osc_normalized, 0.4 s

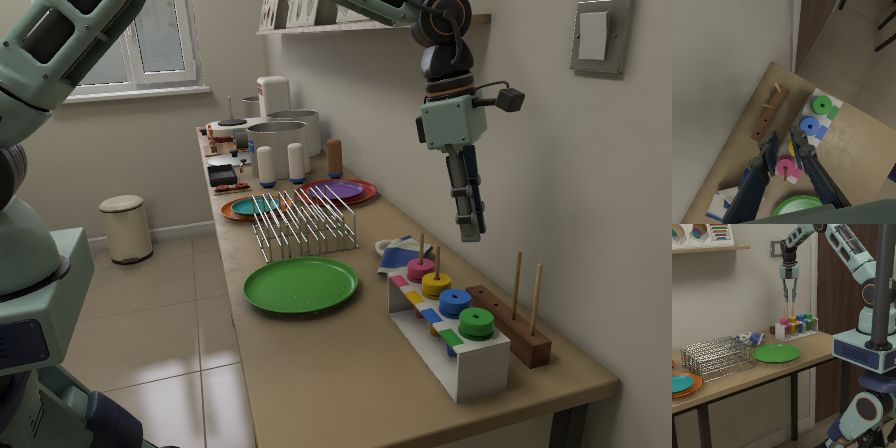R 655 -98 198, 15 -14 -98, -72 -70 -1, 22. Base. Camera 284 -669 466, 26 89 -37, 95 -30 -5

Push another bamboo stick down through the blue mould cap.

[0.279, -0.136, -0.052, 0.000, 0.000, 0.000, 0.68, 0.000, 0.000, 0.000]
